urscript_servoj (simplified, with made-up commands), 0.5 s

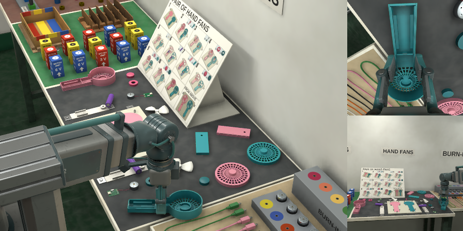R joints 73 76 27 9 -1 -78 -137, 182 -458 25, -3 2 -100, 90 -44 -3, 35. Torso joints 659. Camera -843 -41 1084, 75 -33 -58, -41 -91 -1
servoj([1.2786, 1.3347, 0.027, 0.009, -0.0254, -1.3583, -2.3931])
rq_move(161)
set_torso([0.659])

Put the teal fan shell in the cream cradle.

servoj([1.1037, 1.4068, 0.039, 0.022, -0.0174, -1.4155, -2.3720])
rq_move(168)
